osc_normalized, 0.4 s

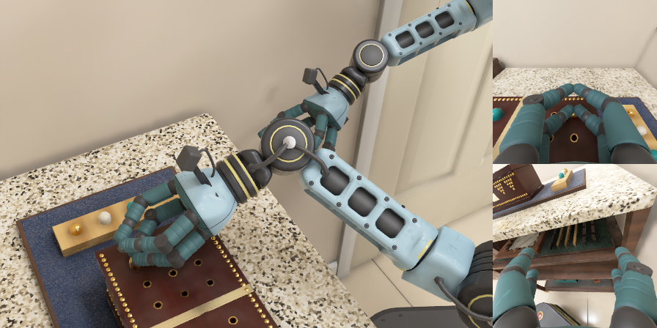R 390 -212 772, 68 57 -45, 49 -82 -30, 112, tips 19 -66 131, 19 66 131, -19 66 131, -19 -66 131. L 621 135 943, 86 39 -34, 42 -91 1, 0, tips 19 5 131, 19 -8 130, -19 -8 130, -19 6 131. Base. Camera 509 622 1545, -3 -72 -69, -100 4 1

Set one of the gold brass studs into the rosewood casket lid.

[0.010, 0.002, -0.005, 0.000, 0.000, 0.000, -1.00, 0.000, 0.000, 0.000, 0.000, 0.000, 0.000, 0.000, 0.000, 0.000, 0.000, 0.000, 0.000, 0.003, -0.009, 0.099, 0.000, 0.000, 0.000, 0.99, 0.000, 0.000, 0.000, 0.000, 0.000, 0.000, 0.000, 0.000, 0.000, 0.000, 0.000, 0.000, 0.000, 0.000, 0.000]
